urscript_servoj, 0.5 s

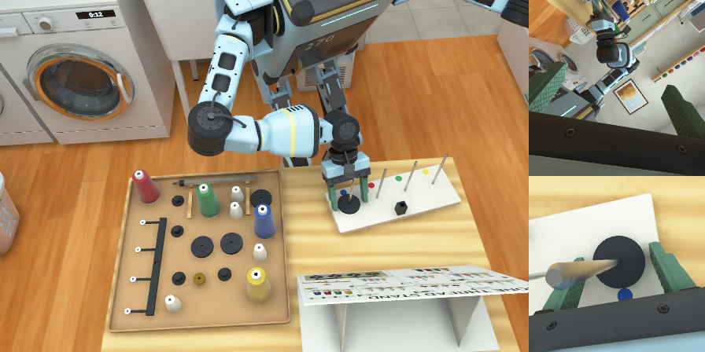R joints 113 44 -102 121 -132 80 95, 518 -191 33, 49 -9 -87, -18 -98 0, 71. L joints 116 28 -57 41 135 -104 52, 616 184 317, -27 -89 -38, 50 -46 73, 110. Torso joints 381. Base. Camera 954 -587 1008, -52 20 -83, 44 89 -6
servoj([1.9748, 0.7638, -1.7773, 2.1074, -2.3109, 1.3891, 1.6581]) # right
rq_move(91) # right
servoj([2.0255, 0.4850, -1.0016, 0.7179, 2.3540, -1.8200, 0.9006]) # left
rq_move(0) # left
set_torso([0.381])
set_base([0.000, 0.000, 0.0000])

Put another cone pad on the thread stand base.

servoj([2.0094, 0.7850, -1.7470, 2.1951, -2.2662, 1.4532, 1.6746]) # right
rq_move(98) # right
servoj([2.0249, 0.4866, -1.0012, 0.7215, 2.3545, -1.8188, 0.9020]) # left
set_base([0.000, 0.000, -0.0004])
